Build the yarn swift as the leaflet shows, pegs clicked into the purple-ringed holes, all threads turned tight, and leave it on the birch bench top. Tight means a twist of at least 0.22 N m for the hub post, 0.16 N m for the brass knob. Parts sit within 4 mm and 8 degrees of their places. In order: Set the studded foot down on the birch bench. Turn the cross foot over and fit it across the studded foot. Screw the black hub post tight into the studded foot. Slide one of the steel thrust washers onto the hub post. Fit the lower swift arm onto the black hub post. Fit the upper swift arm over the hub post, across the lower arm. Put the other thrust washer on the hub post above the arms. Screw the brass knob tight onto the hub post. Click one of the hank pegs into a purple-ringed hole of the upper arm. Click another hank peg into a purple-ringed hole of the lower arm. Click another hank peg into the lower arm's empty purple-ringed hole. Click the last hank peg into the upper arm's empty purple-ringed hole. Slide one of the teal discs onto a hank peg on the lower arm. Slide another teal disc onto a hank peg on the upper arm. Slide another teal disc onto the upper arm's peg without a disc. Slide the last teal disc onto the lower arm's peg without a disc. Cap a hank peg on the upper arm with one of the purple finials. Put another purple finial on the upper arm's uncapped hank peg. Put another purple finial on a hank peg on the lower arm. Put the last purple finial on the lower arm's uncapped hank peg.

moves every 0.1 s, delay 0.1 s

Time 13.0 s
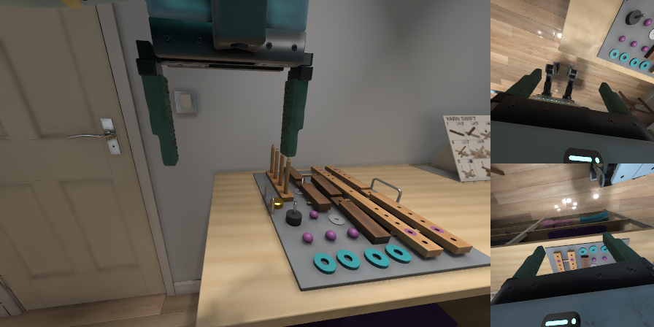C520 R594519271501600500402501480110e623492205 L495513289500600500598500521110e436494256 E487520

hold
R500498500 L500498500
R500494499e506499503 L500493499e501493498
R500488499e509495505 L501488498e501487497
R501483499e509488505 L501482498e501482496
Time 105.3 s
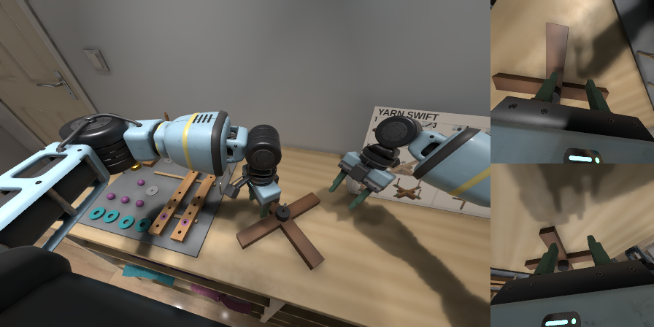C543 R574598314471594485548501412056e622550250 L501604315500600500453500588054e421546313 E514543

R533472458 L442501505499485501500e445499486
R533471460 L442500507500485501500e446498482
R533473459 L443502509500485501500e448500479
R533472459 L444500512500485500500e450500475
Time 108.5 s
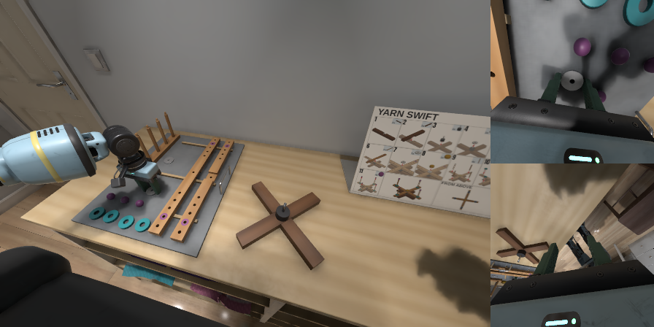C543 R610567269471594484548500412056e639540206 L415619341500600499403500526041e368548282 E514543

L500502500500500500490
L500502500500500500490
hold
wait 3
L505490499500501500500
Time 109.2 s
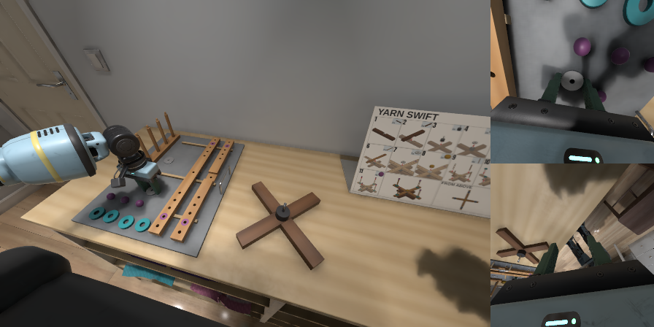C543 R610567269471594484548500412056e639540206 L415619341500600499403500526041e368548282 E514543

L514478497500503500500
L531473493500506500500
L545477489500509500500
L553480487500511500500e519494522
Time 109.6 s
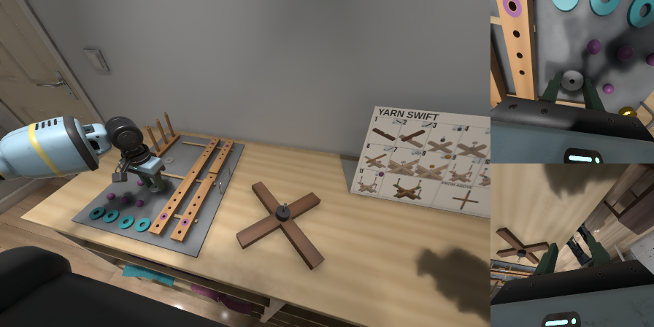C543 R610567269471594484548500412056e639540206 L424610339500600500405500532041e370547284 E514543

L553482487499511500500e524493525
L553482487499510500500e526494525
L554481488500510500500e528494525
L553482487500511500500e531494525
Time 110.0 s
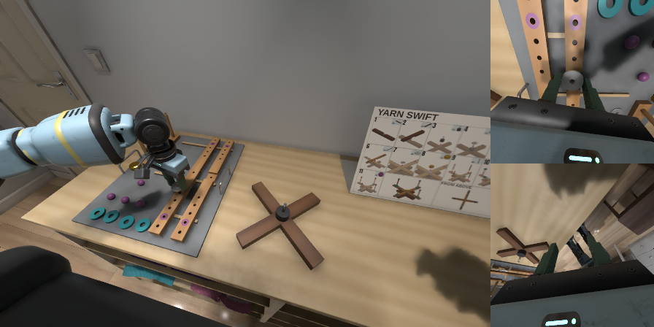C543 R610567269471594484548500412056e639540206 L447603333499600499412500547041e379545294 E514543

L554481487500511500500e535493525
L554481487500510500500e539492524
L554481488500510499500e542492522
L553483488500511499500e543490519
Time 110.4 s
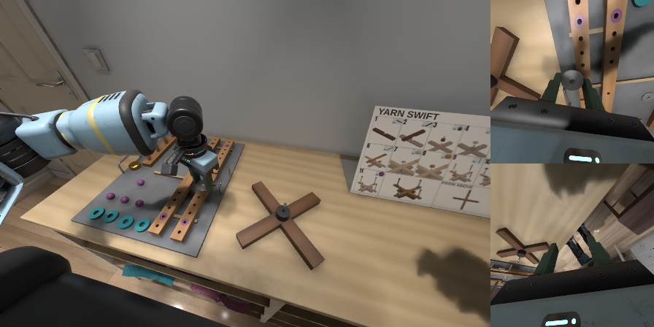C543 R610566269471594484548500412056e639540206 L473593326499600499421500562041e399540307 E514543

L554485487500511500500
L555488487500511500500
L555494486500511500500
L555501487500511499500e551498508
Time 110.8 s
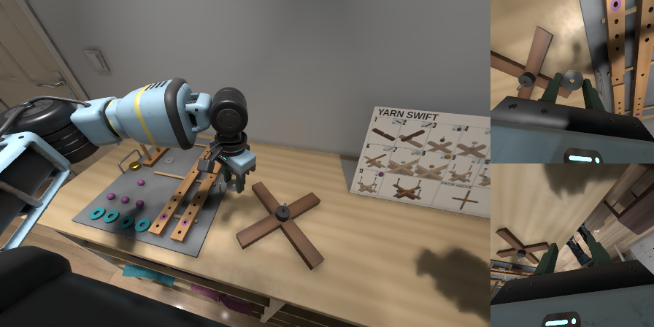C543 R610567269471594484548500412056e639540206 L497588321499600499433500574041e421538313 E514543

L555506487500511499500
L553511488501511499500
L550516488501511500500
L540515491500508500500
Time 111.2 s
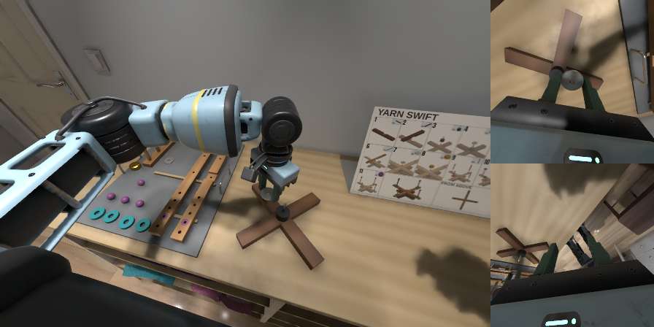C543 R610567269471594484548500412056e639540206 L517592316499600500444500583041e438539314 E514543

L527510493500505499500
L513505497
hold
L500500500500500500500
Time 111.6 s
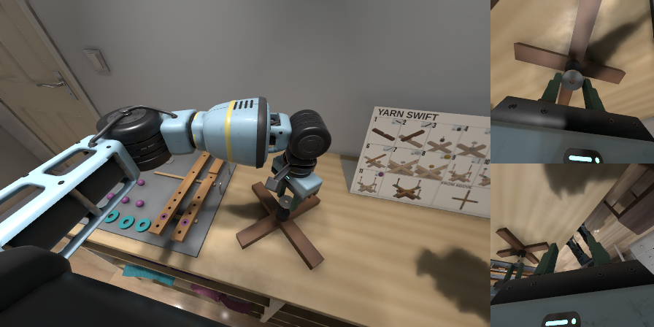C543 R610567269471594484548500412056e639540206 L527596313500600500450500587041e450542313 E514543

hold
hold
hold
hold
L499504502
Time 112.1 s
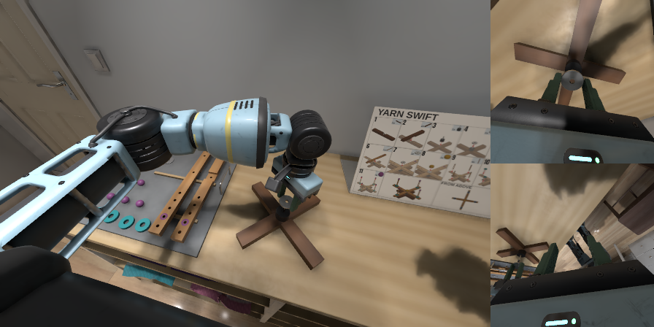C543 R610567269471594484548500412056e639540206 L527596313500600500450500587041e450542313 E514543

L499508503499500501500e500501500
L499509503
L500507501
L500504500
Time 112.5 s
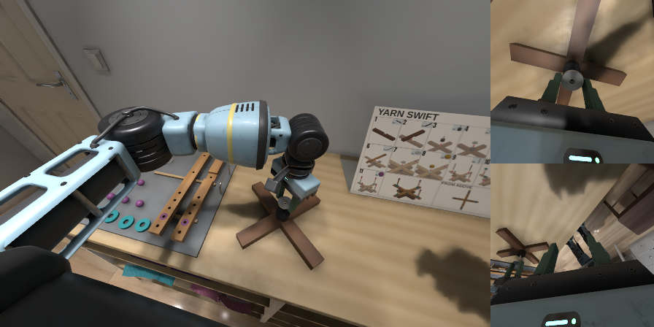C543 R610567269471594484548500412056e639540206 L527599314499600499450500587041e451542313 E514543

hold
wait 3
L500504500
L499507500
L499508500
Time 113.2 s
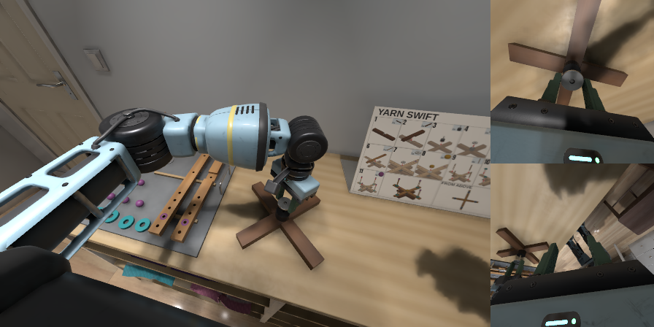C543 R610567269471594484548500412056e639540206 L527600314499600499450500587041e451543313 E514543

L500506500
hold
L499504500500500500500
hold
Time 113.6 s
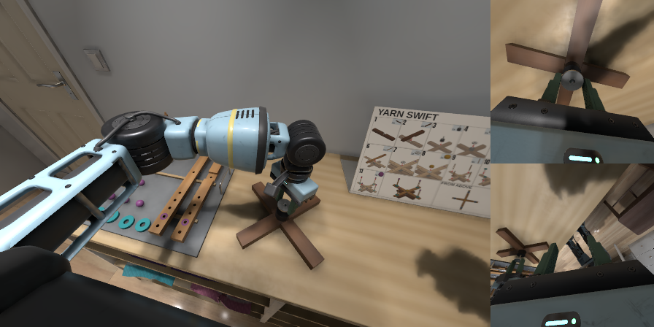C543 R610567269471594484548500412056e639540206 L527602314499600499450500587041e450544313 E514543

hold
L499503501498500497500
L499502501497500494500
L499501501501500495500
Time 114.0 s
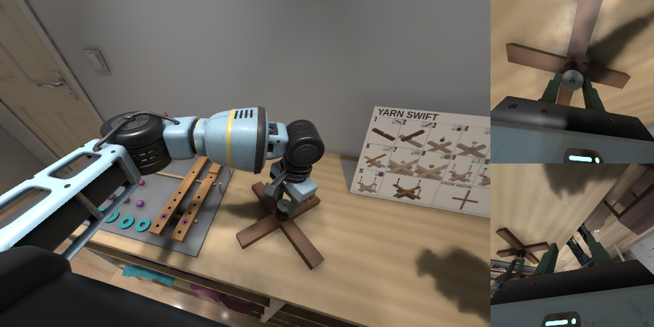C543 R610567269471594484548500412056e639540206 L527602314501600498450502587041e449545313 E514543

L499501501506500499500
L501500500507500503500
L500500500505500506500
L500500500502500508500
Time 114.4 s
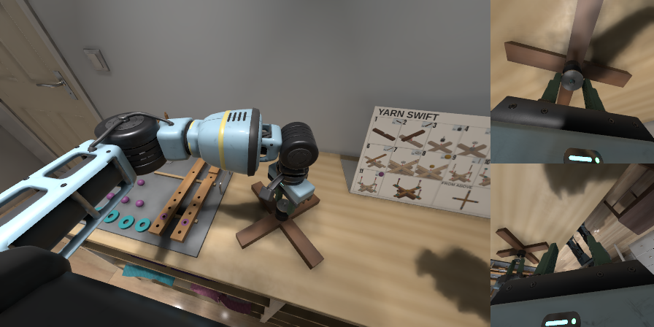C543 R610567269471594484548500412056e639540206 L527602314504600503450499587041e448545313 E514543

L500500500498500508500
L500500500494500505500
L500500500492499502500
L500500500492499497500
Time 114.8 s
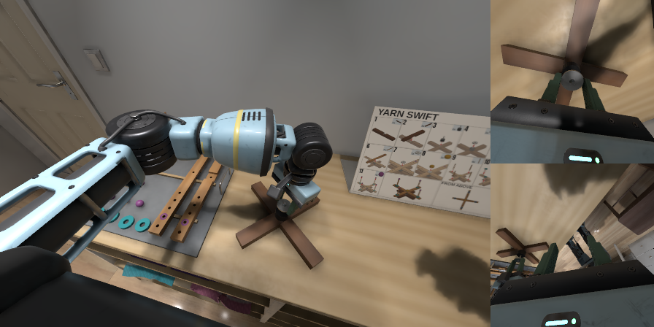C543 R610567269471594484548500412056e639540206 L527602314494600501450496587041e453544312 E514543

L500499500495500494500
R500500500 L500499500499500492500e485501503
L500500500502500493500
L500501500504500498500
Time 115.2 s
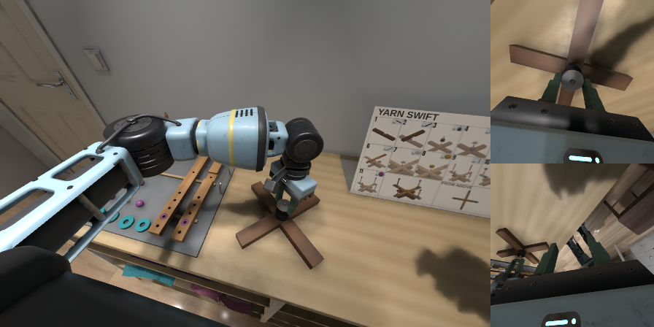C543 R610567269471594484548500412056e639540206 L527602314502600494450506586041e448545313 E514543

L500502500504500504500
L500502500503500504500
hold
hold
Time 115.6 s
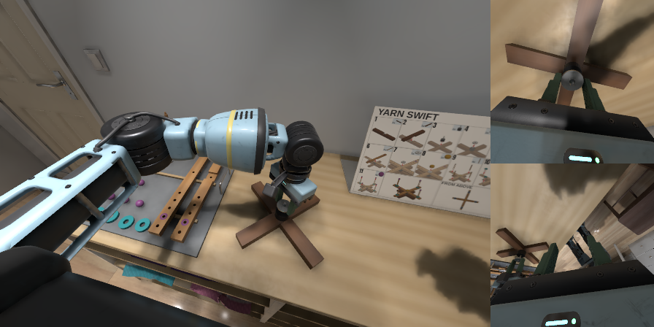C543 R610567269471594484548500412056e639540206 L527603314500600499450501587041e450545313 E514543

hold
L500506500
L500512500
L500515500
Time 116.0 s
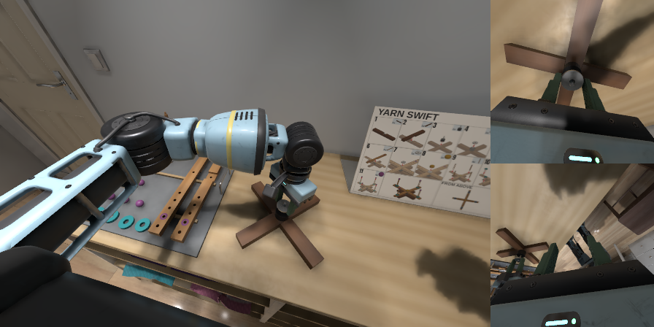C543 R610567269471594484548500412056e639540206 L527603314500600499450501587041e450545313 E514543

L500513500
L500508500
L500503501
hold
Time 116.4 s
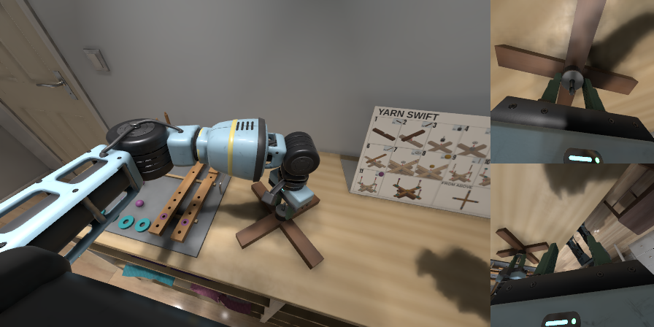C543 R610567269471594484548500412056e639540206 L527609314500600499450501587041e450548313 E514543

hold
L500501500500500500512
hold
hold
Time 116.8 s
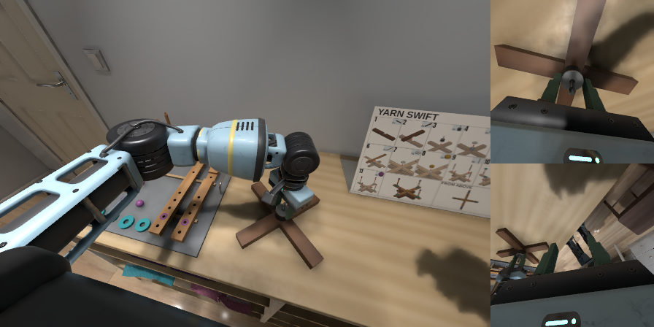C543 R610567269471594484548500412056e639540206 L527609314500600499450500587049e450548313 E514543

L500500500
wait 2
L499485500
L495472499500499500497
L479469496500495501500e481480503
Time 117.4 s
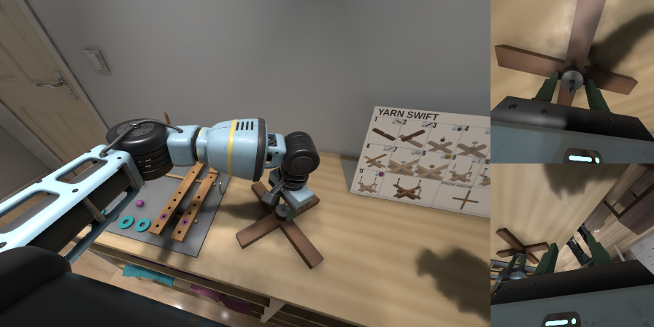C543 R610567269471594484548500412056e639540206 L526607314500600499450501587053e450547313 E514543

L462476495498489502500e467483504
L451484506498485503500
L447492518497483503500
L448496527497483503500
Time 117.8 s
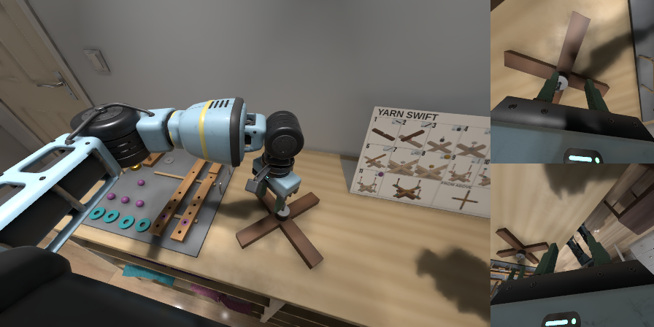C543 R610567269471594484548500412056e639540206 L510596315497600497436500577050e432541314 E514543

L450499530497483503500e460498496
L451500531497484503500e465498495
L452500533497484503500e468499494
L454502534497483502500e473501494
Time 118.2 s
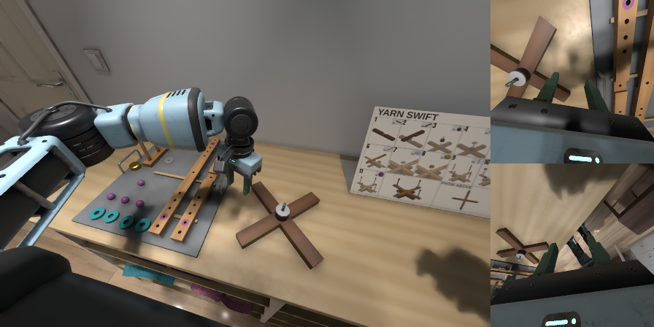C543 R610567269471594484548500412056e639540206 L488595329495600492419500558050e416540312 E514543

L457503537497483502500
L462507541497483502500
L471512542497485502500
L482513537498488502500
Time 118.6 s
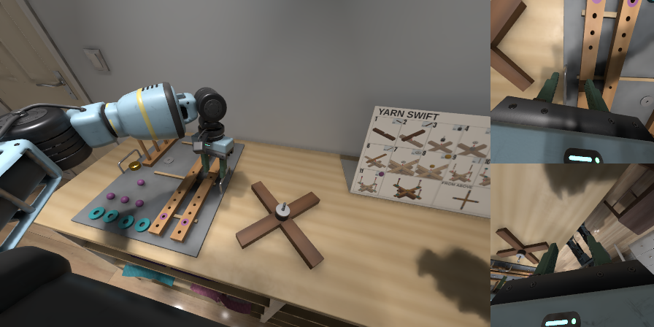C543 R610566269471594484548500412056e639540206 L471597345495599485407501536050e410542311 E514543

L493512527499492501500
L498507515500495500500
hold
hold
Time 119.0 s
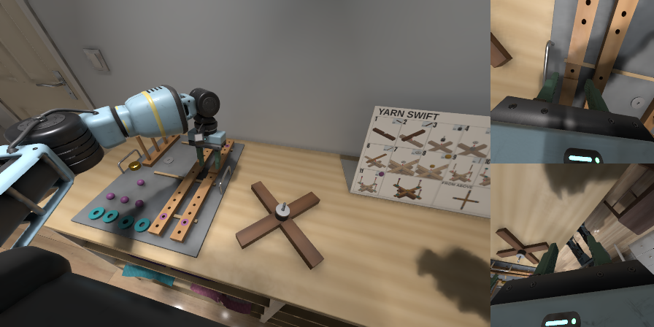C543 R610566269471594484548500412056e639540206 L467601355496598483403500526050e414544312 E514543

hold
hold
hold
L500511498
L499522497e498507499
